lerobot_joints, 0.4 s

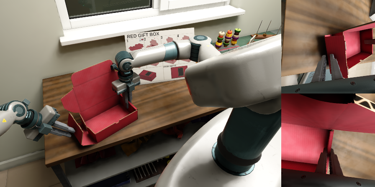R joints 85 40 -90 106 85 -88 71, 588 -200 46, 0 -1 -100, -10 -100 1, 8. L joints 95 41 -108 97 -62 52 -142, 616 104 72, -5 -54 -84, -8 -83 55, 14. Torso joints 617. Base. Camera 35 236 751, 54 -51 -67, -69 -72 0
{"right_j1.pos": 84.9, "right_j2.pos": 40.3, "right_j3.pos": -89.7, "right_j4.pos": 106.0, "right_j5.pos": 85.2, "right_j6.pos": -88.4, "right_j7.pos": 71.2, "right_grip.pos": 7, "left_j1.pos": 95.3, "left_j2.pos": 40.7, "left_j3.pos": -107.5, "left_j4.pos": 97.5, "left_j5.pos": -61.8, "left_j6.pos": 51.8, "left_j7.pos": -141.6, "left_grip.pos": 11, "t1.pos": 616.7, "forward.pos": 0.0, "left.pos": 0.0, "turn_left.pos": 0.0}

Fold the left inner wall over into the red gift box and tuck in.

{"right_j1.pos": 84.7, "right_j2.pos": 40.3, "right_j3.pos": -89.6, "right_j4.pos": 105.8, "right_j5.pos": 85.3, "right_j6.pos": -88.1, "right_j7.pos": 71.1, "right_grip.pos": 0, "left_j1.pos": 92.7, "left_j2.pos": 40.7, "left_j3.pos": -105.4, "left_j4.pos": 96.3, "left_j5.pos": -59.6, "left_j6.pos": 50.3, "left_j7.pos": -144.2, "left_grip.pos": 34, "t1.pos": 616.4, "forward.pos": 0.0, "left.pos": 0.1, "turn_left.pos": 0.0}
